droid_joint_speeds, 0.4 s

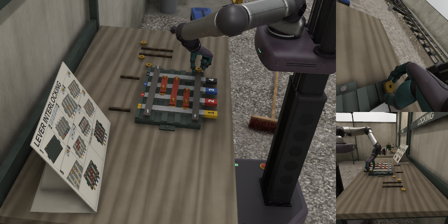R joints -45 84 -59 110 -128 -58 -80, 357 -106 60, 1 0 -100, -78 -63 -1, 35, tips 15 22 124, 23 72 125, 7 71 126, -10 40 66, -21 39 60. Torso joints 844. Base. Camera 512 1410 951, -2 -80 -60, -100 -2 5

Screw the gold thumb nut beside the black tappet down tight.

[0.00, 0.00, 0.00, 0.00, 0.00, 0.00, 0.00, 0.90, 0.002, 0.011, -0.001, 0.000, -0.014, -0.001, -0.001, -0.012, -0.003, 0.000, 0.000, 0.000, 0.000, 0.000, 0.000, 0.000, 0.000, 0.000, 0.000]
